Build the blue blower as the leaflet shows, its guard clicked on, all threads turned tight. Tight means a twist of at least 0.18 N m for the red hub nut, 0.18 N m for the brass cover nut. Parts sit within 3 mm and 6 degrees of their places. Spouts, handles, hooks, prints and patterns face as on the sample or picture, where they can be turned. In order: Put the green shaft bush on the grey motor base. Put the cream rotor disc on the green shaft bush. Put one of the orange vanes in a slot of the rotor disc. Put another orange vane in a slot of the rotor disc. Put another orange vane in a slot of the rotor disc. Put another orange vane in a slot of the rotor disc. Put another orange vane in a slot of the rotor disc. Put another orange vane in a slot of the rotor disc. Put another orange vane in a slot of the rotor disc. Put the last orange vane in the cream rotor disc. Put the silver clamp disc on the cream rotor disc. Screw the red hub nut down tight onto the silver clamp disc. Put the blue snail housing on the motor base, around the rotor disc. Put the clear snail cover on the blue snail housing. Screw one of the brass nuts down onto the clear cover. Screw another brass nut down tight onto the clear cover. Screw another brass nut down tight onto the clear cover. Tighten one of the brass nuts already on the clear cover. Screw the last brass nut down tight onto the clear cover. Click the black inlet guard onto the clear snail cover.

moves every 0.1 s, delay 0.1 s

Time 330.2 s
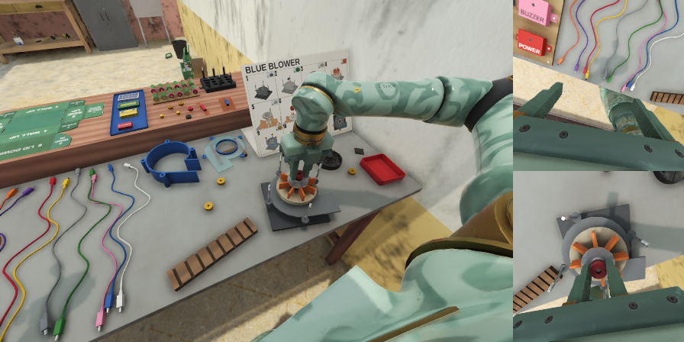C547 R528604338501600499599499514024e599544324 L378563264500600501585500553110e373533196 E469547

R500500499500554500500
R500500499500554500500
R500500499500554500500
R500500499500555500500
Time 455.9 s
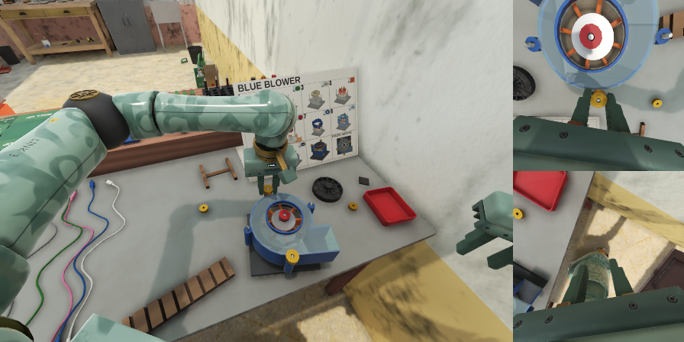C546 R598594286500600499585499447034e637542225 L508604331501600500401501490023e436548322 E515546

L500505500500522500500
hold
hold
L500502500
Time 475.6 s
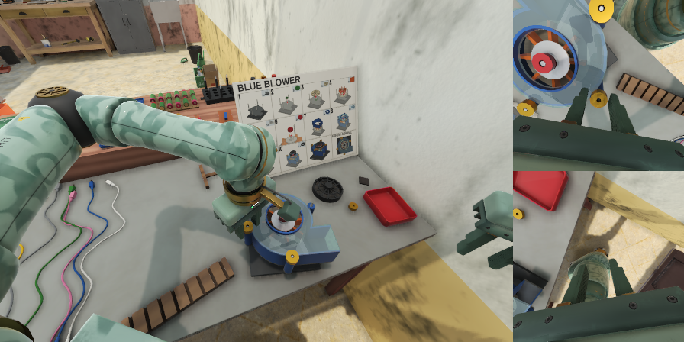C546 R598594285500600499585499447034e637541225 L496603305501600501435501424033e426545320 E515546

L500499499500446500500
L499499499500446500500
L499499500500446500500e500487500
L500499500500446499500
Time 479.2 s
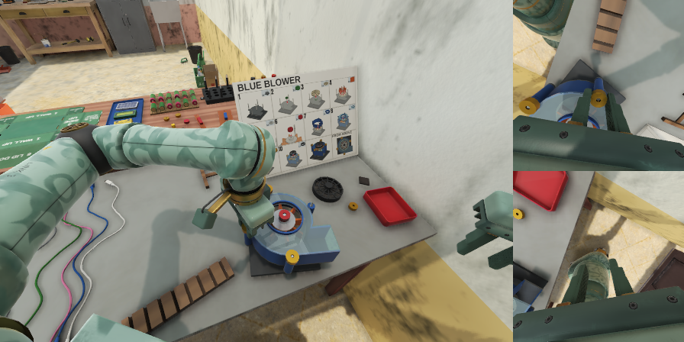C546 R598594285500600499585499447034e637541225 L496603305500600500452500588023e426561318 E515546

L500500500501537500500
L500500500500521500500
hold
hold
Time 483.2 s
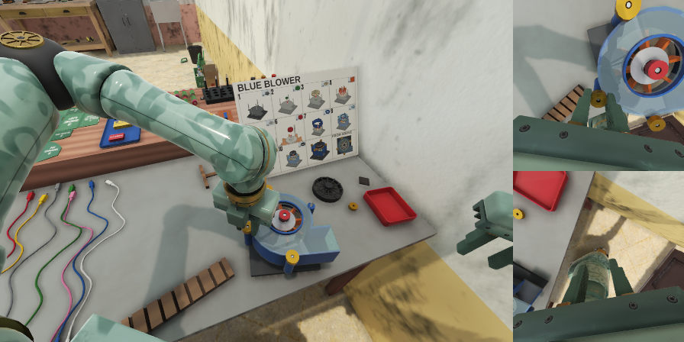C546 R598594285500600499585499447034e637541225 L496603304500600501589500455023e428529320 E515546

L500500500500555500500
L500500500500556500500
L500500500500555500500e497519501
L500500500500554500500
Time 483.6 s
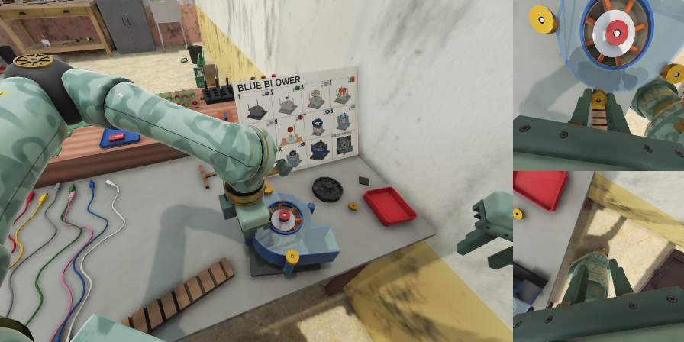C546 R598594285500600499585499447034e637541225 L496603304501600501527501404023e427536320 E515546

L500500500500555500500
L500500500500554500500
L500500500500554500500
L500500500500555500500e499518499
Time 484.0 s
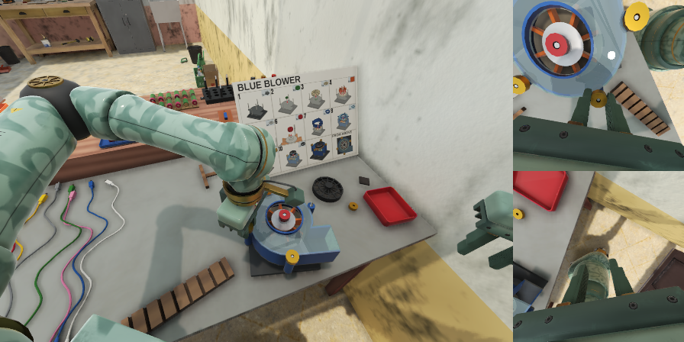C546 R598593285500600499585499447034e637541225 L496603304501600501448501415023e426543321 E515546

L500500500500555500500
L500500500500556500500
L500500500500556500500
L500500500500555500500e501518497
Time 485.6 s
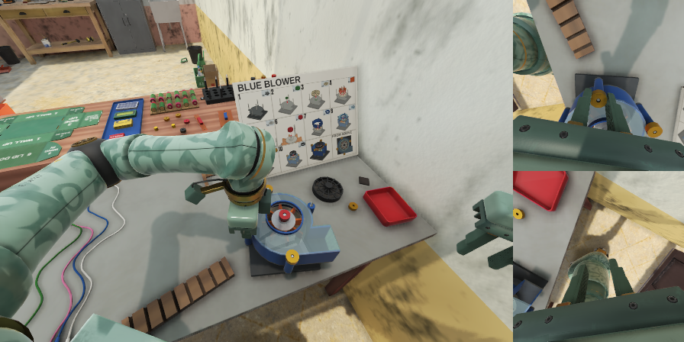C546 R598594285500600499585499447034e637541225 L496603305500600500505500600023e427567317 E515546

L500500500500483500500
L500499499500469500500
L500499499500457500500
L500499499500450500500e497485504
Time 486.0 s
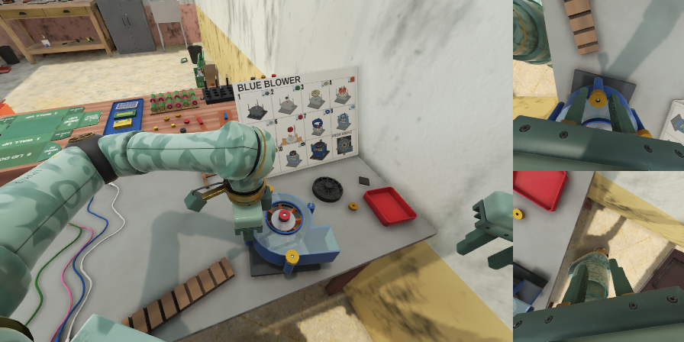C546 R598594285500600499585499447034e637541225 L496603305500600500479500598034e427564318 E515546

L500499500500446500500
L499500500500447500500
L499500500500446500500e498485502
L500499499500446500500
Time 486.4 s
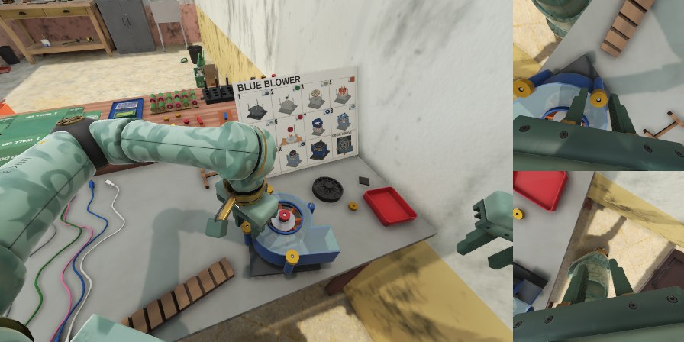C546 R598594285500600499585499447034e637541225 L496603305500600500416500555034e425556319 E515546

L500499499500446500500
L500499500500446500500
L500499500500446500500e499485502
L500499499500446500500
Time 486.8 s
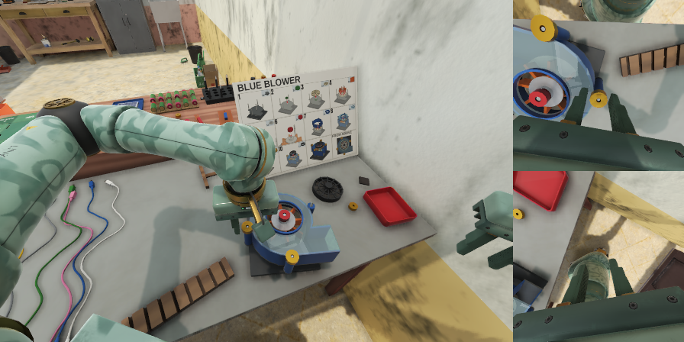C546 R598594285500600499585499447034e637541225 L496603305501600501403501475034e425549320 E515546

L500500499500446500500
L500500500500446500500
L499499500500446500500e502486500
L499499499500446500500
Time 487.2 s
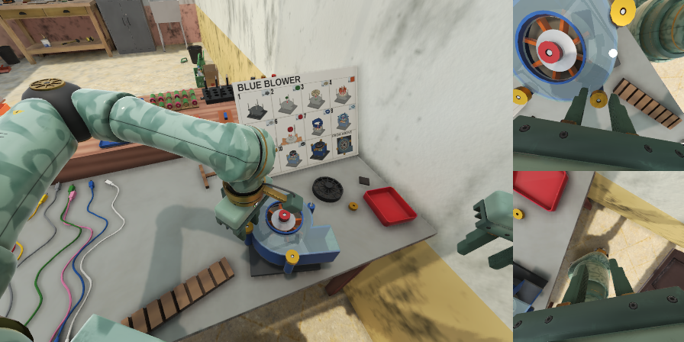C546 R598593285500600499585499447034e637541225 L496603304501600501452501412034e426542321 E515546

L500499499500447500500
L500499500500446500500
L500500500500445500500
L500500500500446500500e503487499
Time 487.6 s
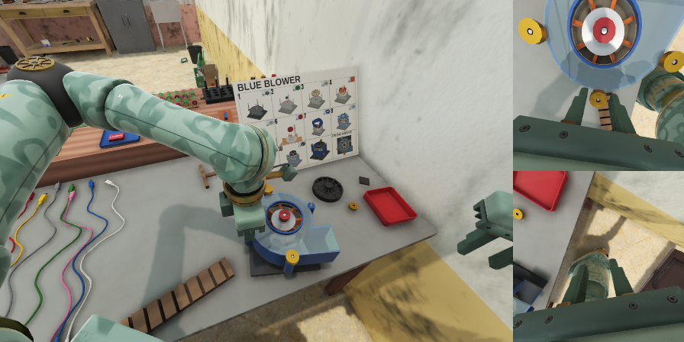C546 R598593285500600499585499447034e637541225 L496603304500600501532501405034e427535320 E515546

L500499500500446500500
L500499499500447499500
L500500499500454499500
L499499499499463500500
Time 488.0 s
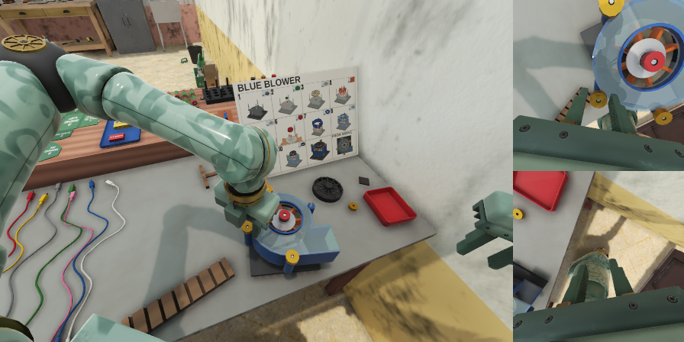C546 R598594285500600499585499447034e637542225 L496603305500600501591500458034e428529320 E515546

L499499500499478500500
L500499500500491500466
L500500499
L500500499500504500500
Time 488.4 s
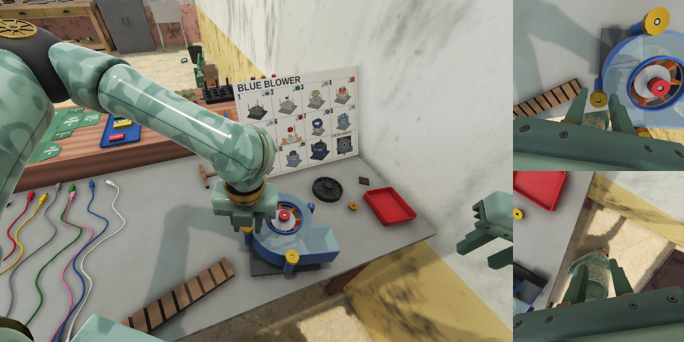C546 R598594285500600499585499447034e637541225 L496603305501600501600499494023e429525319 E515546

L500500499500516500500
L500500499500529500500
L500500499500542500500e497515502
L500500499500550500500
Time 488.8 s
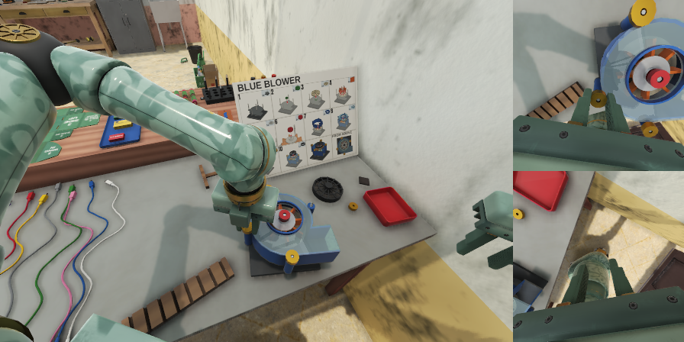C546 R598594285500600499585499447034e637541225 L496603304501600501596500471023e429527320 E515546

L500500499500554500500
L500500499500554500500
L499500499500555500500
L499500499500555500500e496519501
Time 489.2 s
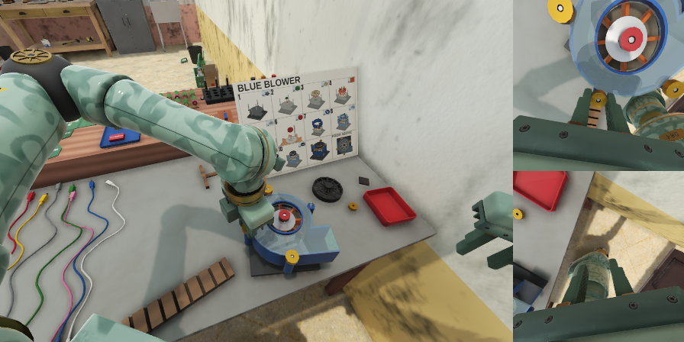C546 R598594285500600499585499447034e637542225 L496603305500600501547500412023e427534320 E515546

L499500500500555500500
L499500500500554500500
L499500500500555500500
L499500500500555500500
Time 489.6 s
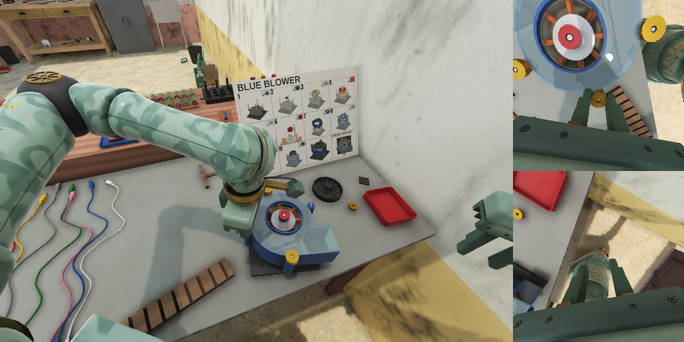C546 R598594285500600499585500447034e637541225 L496603304501600501466501406023e426541321 E515546

L500500500500555500500
L500500500500555500500e499519499
L500500500500555500500
L500500500500554500500
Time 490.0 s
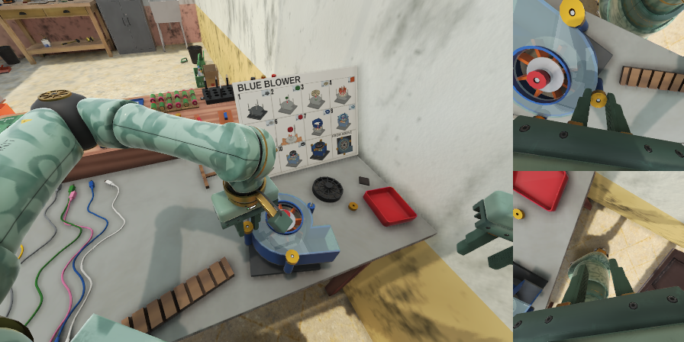C546 R598594285500600499585499447034e637541225 L496603304501600501407501463023e425548320 E515546

L500500500500555500500
L500500500500555500500e501519497
L500500500500554500500
L500500500500555500500
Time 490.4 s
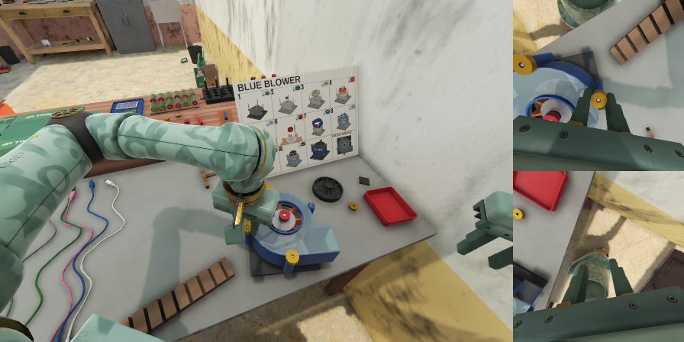C546 R598594285500600499585499447034e637541225 L496603304501600501410500543023e425556319 E515546

L500500500500555500500
L500500500500553500500e503519496
L500500500500546500500
L501500500500537500500
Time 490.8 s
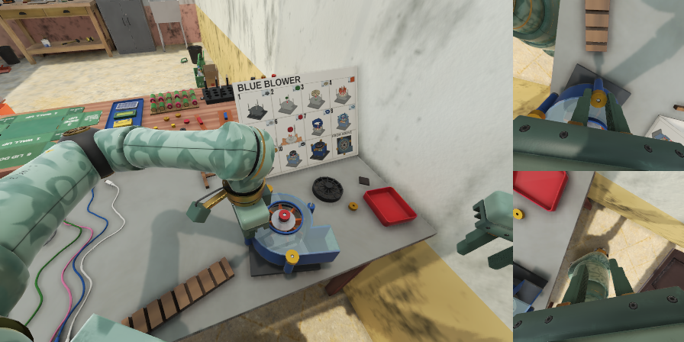C546 R598594285500600499585499447034e637541225 L496603304500600501470500595023e426563318 E515546

L501500500500521500500
L501500500500507500500
L500500500500501500500
hold
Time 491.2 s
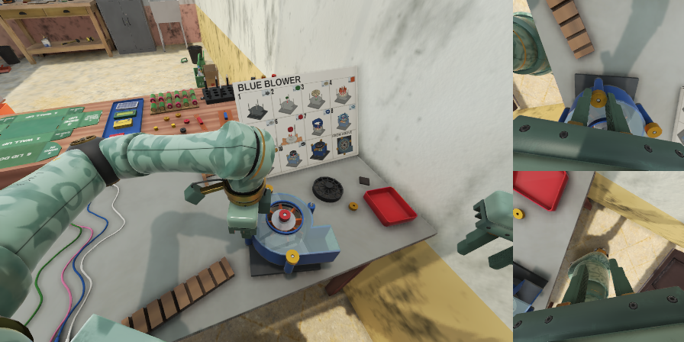C546 R598593285500600499585499447034e637541225 L496603305500600501505499600023e427566317 E515546

L500500500500499500511
L500500500500498500500
L501500500500495500500
L500500499500483500500
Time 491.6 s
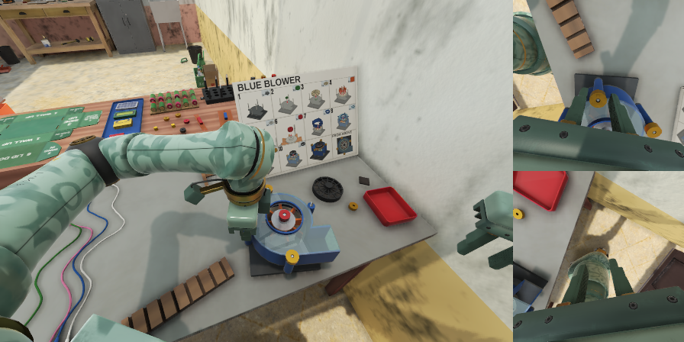C546 R598593285500600499585499447034e637541225 L496603305500600501504499600034e427566317 E515546

L500500499500470500500
L500500499500458500500e498488503
L500499500500450500500
L499499500500446500500
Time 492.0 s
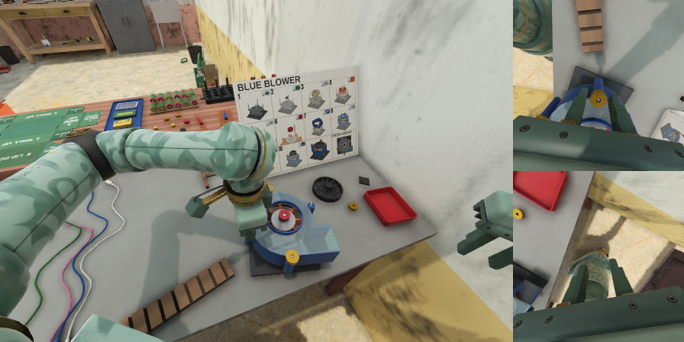C546 R598593285500600499585499447034e637541225 L496603305500600501463500593034e426562318 E515546

L499499499500446500500e497484503
L500499499500446500500
L500499499500445500500
L500500500500445500500
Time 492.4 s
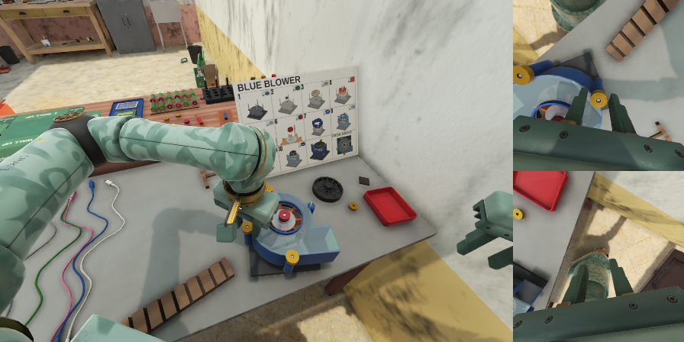C546 R598594285500600499585499447034e637541225 L496603304500600501407500537034e425555319 E515546

L500500500500445500500e498486502
L500499500500445500500
L500499499500446500500
L500499499500447500500
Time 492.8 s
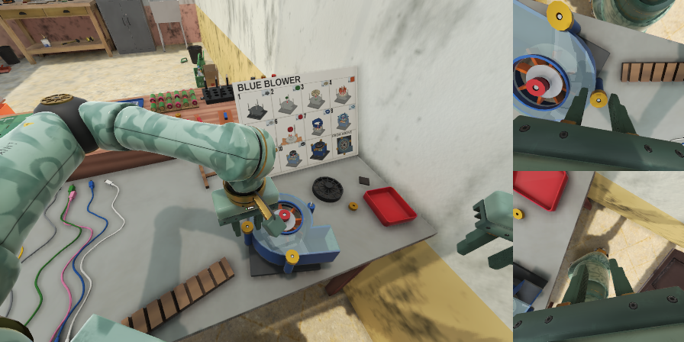C546 R598594285500600499585499447034e637541225 L496603305500600501410501455034e425548320 E515546

L500499500500446500500e502487500
L500499500500445500500
L499500499500446500500
L499500499500446500500
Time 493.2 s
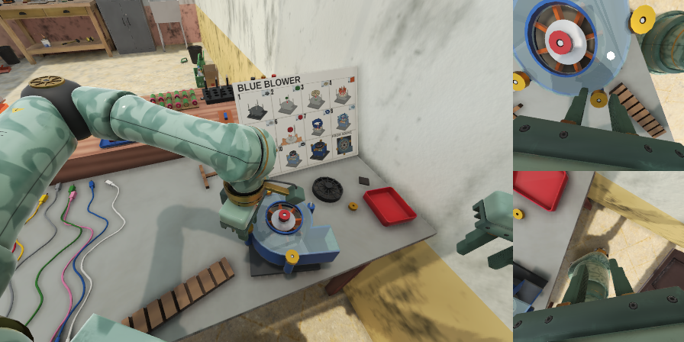C546 R598594285500600499585499447034e637542225 L496603305501600501472501404034e426541321 E515546

L500499500500446500500
L500499500500446500500
L500499500500446500500e503487499
L500499499500446500500
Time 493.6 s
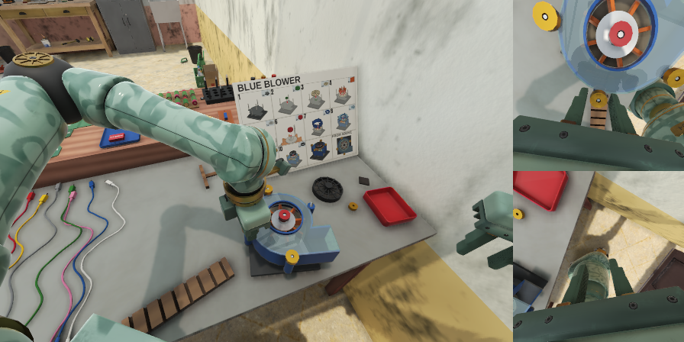C546 R598594285500600499585499447034e637542225 L496603305500600501550501414034e427533320 E515546

L500500499500447500500
L500500499500454500500
L500499500500463499500
L499499500500478499500
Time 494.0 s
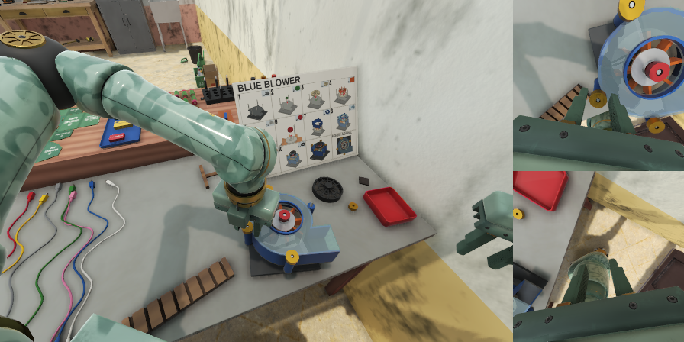C546 R598594285500600499585499447034e637542225 L496603304500600501596500473034e429527320 E515546

L499499499500491500466
L500500499500498500500
L500500499500504500500
L500500499500516500500
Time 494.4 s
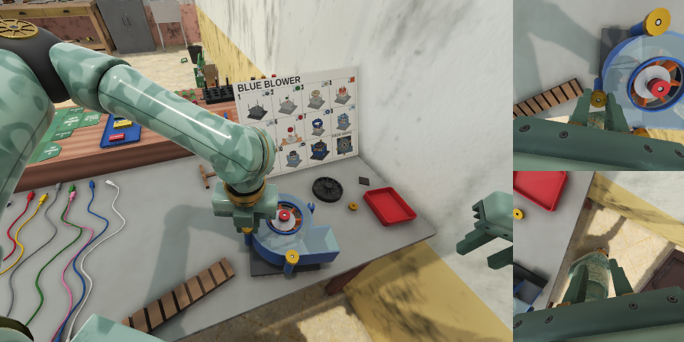C546 R598594285500600499585499447034e637542225 L496603304501600501600499494023e429526319 E515546

L500500499500529500500
L500500499500543500500e498516502
L500500499500552500500
L500500500500555500500
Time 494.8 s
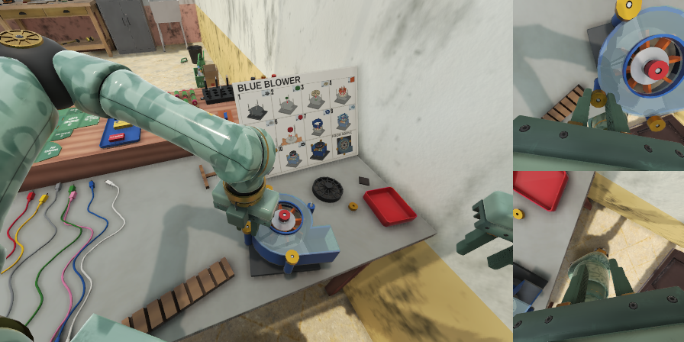C546 R598594285500600499585499447034e637541225 L496603304501600501589500455023e428529320 E515546

L500500500500556500500
L500500500500556500500
L500500500500555500500
L500500500500555500500e499519500
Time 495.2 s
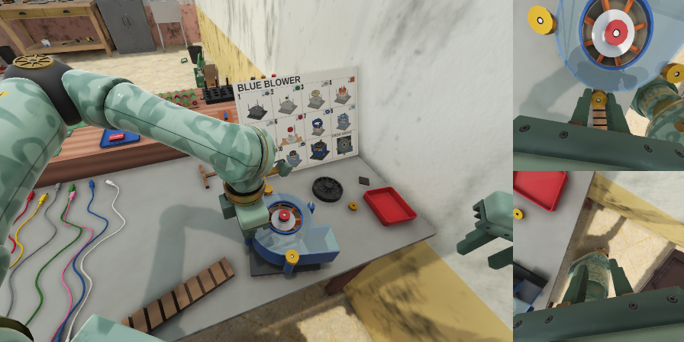C546 R598594285500600499585499447034e637541225 L496603304501600501526500403023e426536320 E515546

L500500500500555500500
L500500500500556500500
L500500500500555500500
L500500500500555500500
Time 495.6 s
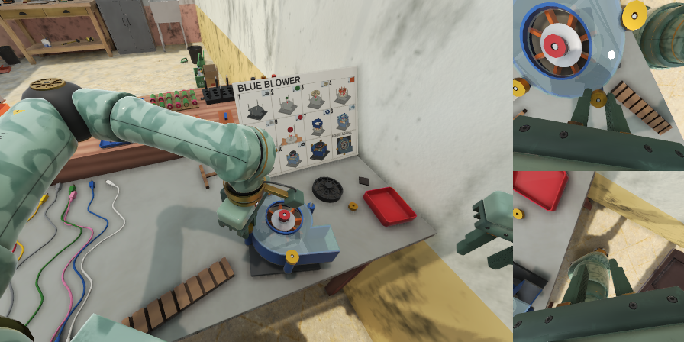C546 R598594286500600499585499447034e637542225 L496603305501600501445501417023e426544321 E515546

L500500500500556500500
L500500500500556500500e500519499
L500500500500556500500
L500500500500555500500
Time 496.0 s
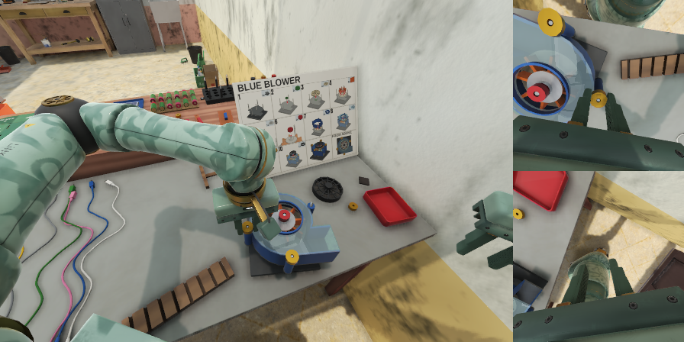C546 R598594285500600499585499447034e637541225 L496603305500600500401501486023e425550320 E515546

L500500500500554500500
L500500500500548500500
L500500500500538500500e501515497
L500500500500522500500
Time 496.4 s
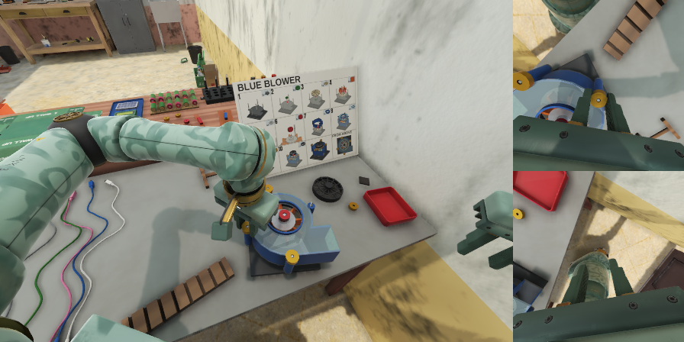C546 R598593285500600499585499447034e637541225 L496603304500600501420500560023e425556319 E515546

hold
hold
L500500500500498500511
L500500500500495500500
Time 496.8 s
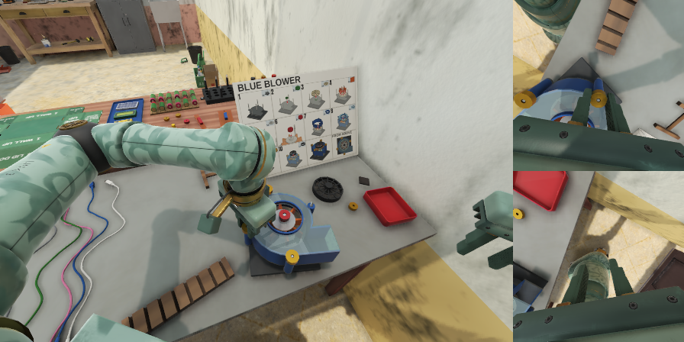C546 R598594285500600499585499447034e637541225 L496603305500600501433500574023e426559319 E515546

L500500500500483500500
L500500499500469500500
L500499499500456500500
L500499499500448500500
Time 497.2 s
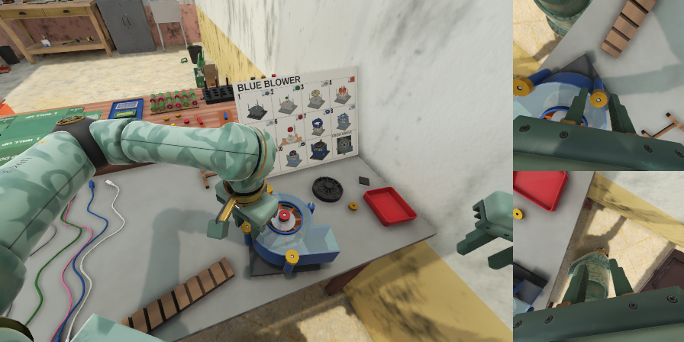C546 R598594285500600499585499447034e637541225 L496603305500600501416500555034e426557319 E515546

L500499500500445500500e499486502
L500500500500444500500
L500500499500445500500
L500499499500445500500
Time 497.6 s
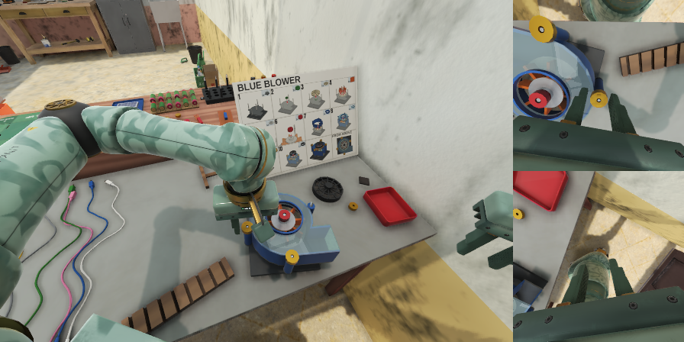C546 R598594285500600499585499447034e637541225 L496603305500600501403501477034e425550320 E515546

L500499500500445500500
L499499500500444500500e500486500
L499499499500444500500
L500499499500444500500
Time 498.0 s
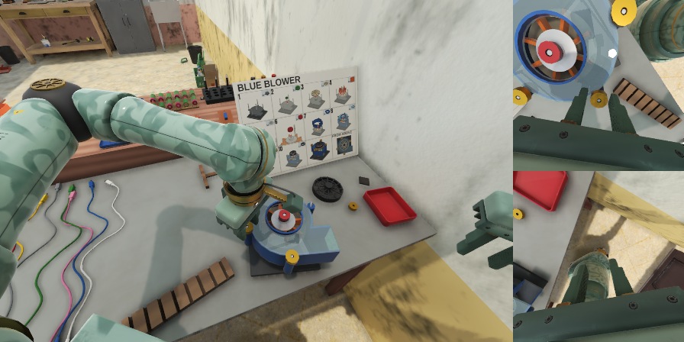C546 R598594285500600499585499447034e637541225 L496603305501600501453501412034e426543321 E515546

L500499500500445500500
L500500500500445500500
L500500499500453500500
L499499499500462500500e500493500
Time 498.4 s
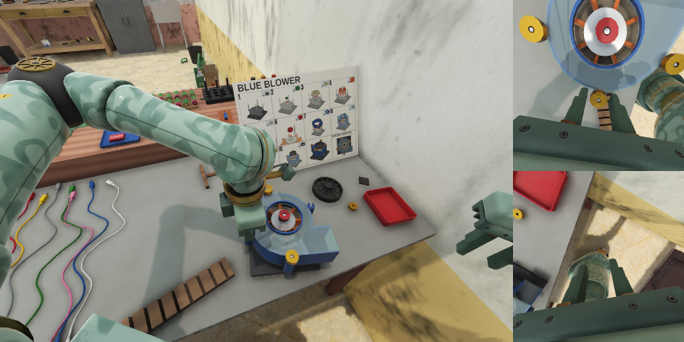C546 R598594285500600499585499447034e637542225 L496603305501600501534501406034e427535320 E515546

L499499499500477500500
L500500500500491500466
hold
L500499500500503500500
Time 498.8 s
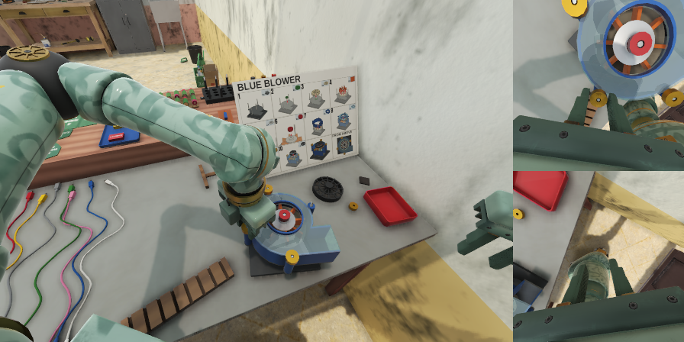C546 R598593285500600499585499447034e637541224 L496603304500600501566500425023e427532320 E515546

L500500500500514500500
L500500500500526500500
L500500500500538500500
L500501500500546500500
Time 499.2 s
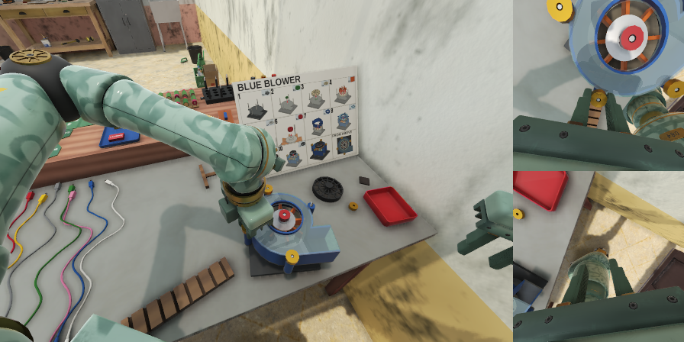C546 R598593285500600499585499447034e637541225 L496603304500600501550501413023e427534320 E515546

L500502500500550500500
L500503500500550500500
L500504499500550500500
L500504499500550500500
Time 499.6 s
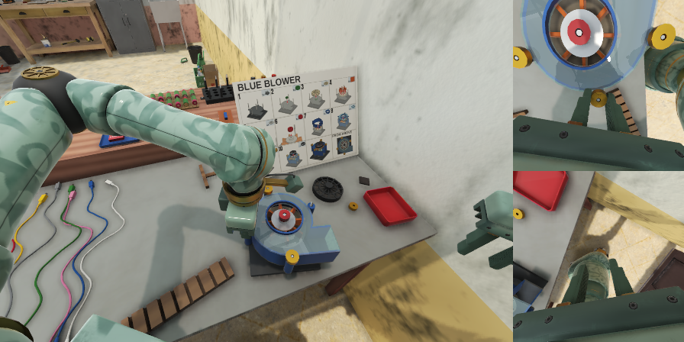C546 R598593285500600499585499447034e637541225 L496603305501600501480501402023e426540321 E515546

L500505499500551500500e499520499
L500505499500551500500e500521498
L500504499500551500500e500520498
L500504499500550500500
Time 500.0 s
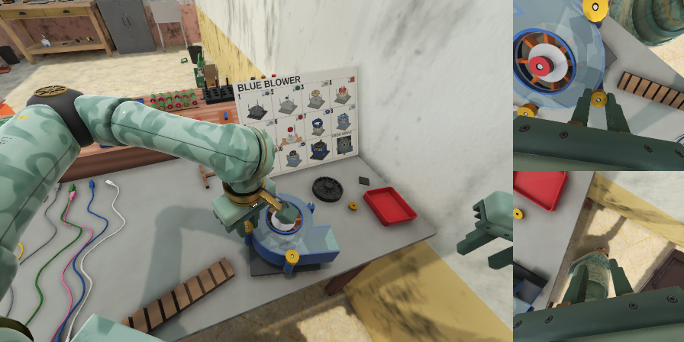C546 R598594285500600499585499447034e637542225 L496603305501600501419501442023e425546320 E515546

L500504499500544500500
L500504499500536500500
L500504499500522500500
hold
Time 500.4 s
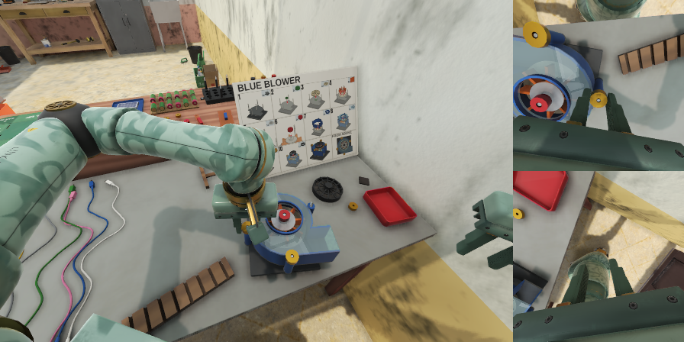C546 R598594285500600499585499447034e637542225 L496604305501600501400501501025e425552320 E515546

hold
L500504500500524500500
L500504500500543500500
L500503500500531500500
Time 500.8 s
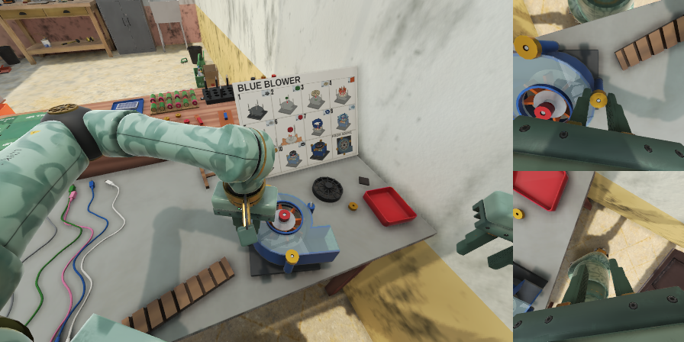C546 R598594286500600499585499447034e637542225 L496604305501600501402501522025e425553320 E515546

hold
L499503498500502501500
hold
hold
L499502498
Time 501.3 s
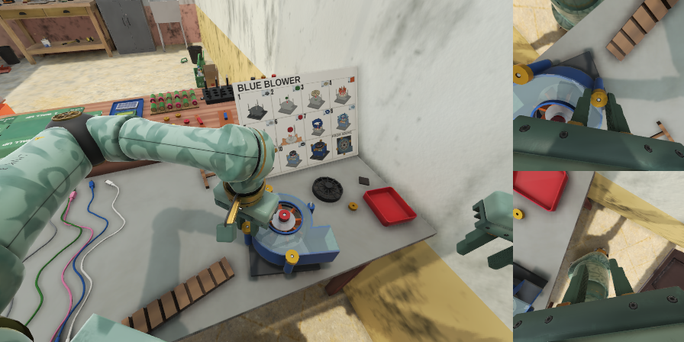C546 R598594285500600499585499447034e637542225 L496604305501600501412501547023e425555319 E515546

L499500498500501501511
hold
L500498499
L500488499e500494502
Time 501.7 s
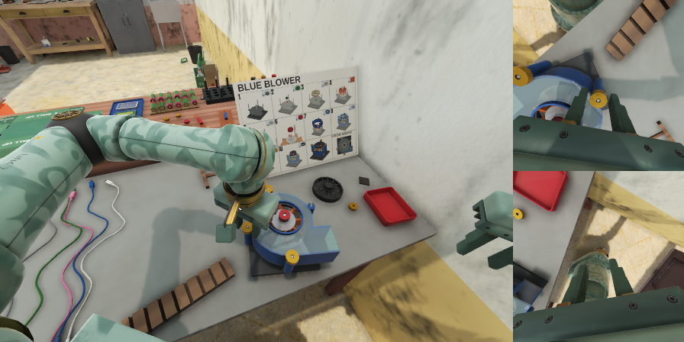C546 R598594285500600499585499447034e637542225 L496604305501600501412500548034e425555319 E515546

L501477499500498500500
L503476497500490500500
L507481495500480500505
L512488491500466500500
